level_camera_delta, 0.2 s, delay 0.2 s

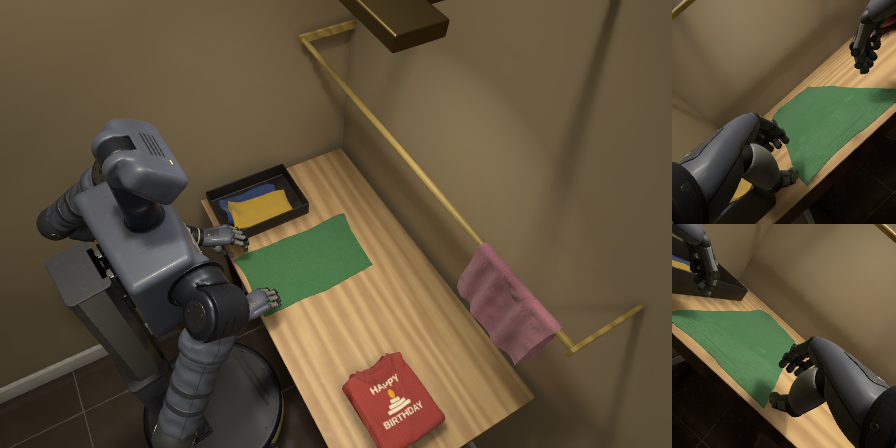R -160 1387 705, 31 90 30, 64 -44 63, 40, tips 15 19 124, 21 74 126, 4 74 125, -13 75 122, -28 77 109. L -265 1386 895, 42 90 11, -87 44 -22, 39, tips 15 -20 124, 21 -74 125, 4 -74 125, -12 -75 121, -28 -76 110. Base. Camera 2248, 3 81 59, 100 -4 0

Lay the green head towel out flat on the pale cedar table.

R512495501500498500501t500499500i500500500m500500500r500500500l500500500 L500500500500500500501t500500500i500500500m500500500r500500500l500500500
